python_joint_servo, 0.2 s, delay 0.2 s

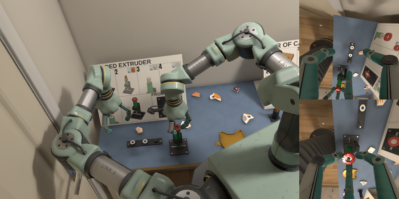R joints 98 5 -114 90 -104 79 -68, 474 32 159, -1 0 -100, 61 -79 -1, 33, tips 0 -27 147, 23 13 146, -16 10 147. L joints 85 35 -83 76 -132 113 18, 594 243 209, 0 0 -100, 97 25 0, 79, tips 0 48 147, 41 -24 147, -41 -24 147. Torso joints 459. Base. Camera -168 318 1079, 66 -20 -73, -43 -89 -14
right.servo_j([1.711, 0.085, -1.991, 1.577, -1.809, 1.376, -1.192])
right.gripper.move(0.033)
right.move_thumb(0.000, -0.027, 0.147)
right.move_index(0.023, 0.013, 0.146)
right.move_middle(-0.016, 0.010, 0.147)
left.servo_j([1.478, 0.605, -1.447, 1.318, -2.311, 1.970, 0.309])
left.gripper.move(0.079)
left.move_thumb(0.000, 0.048, 0.147)
left.move_index(0.041, -0.024, 0.147)
left.move_middle(-0.041, -0.024, 0.147)
torso.move(0.459)
base.move(0.000, 0.000, 0.000)

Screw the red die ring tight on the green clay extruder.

right.servo_j([1.652, 0.112, -1.908, 1.579, -1.910, 1.466, -0.198])
right.gripper.move(0.011)
right.move_thumb(0.000, -0.001, 0.133)
right.move_index(-0.007, -0.004, 0.128)
right.move_middle(0.013, -0.008, 0.125)
left.servo_j([1.476, 0.603, -1.447, 1.314, -2.311, 1.968, 0.308])
